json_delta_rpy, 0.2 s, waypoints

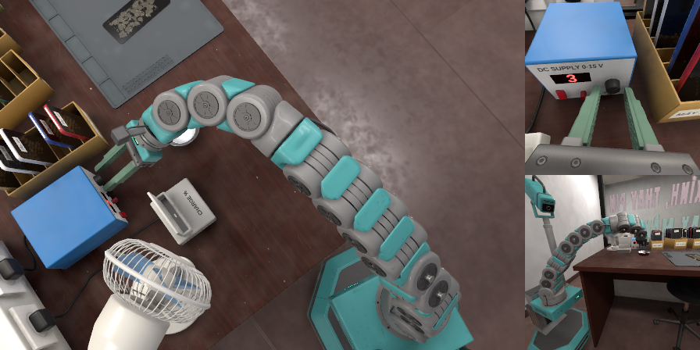R 598 508 791, -5 83 -56, 100 2 -6, 33. Camera 295 320 1694, 18 -10 -98, -44 -90 1

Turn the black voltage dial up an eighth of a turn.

{"arm": {"position": {"x": 0.8, "y": -1.5, "z": 1.5}, "rotation": {"roll": 0.4, "pitch": -0.2, "yaw": -0.5}, "grip": 0.63}}
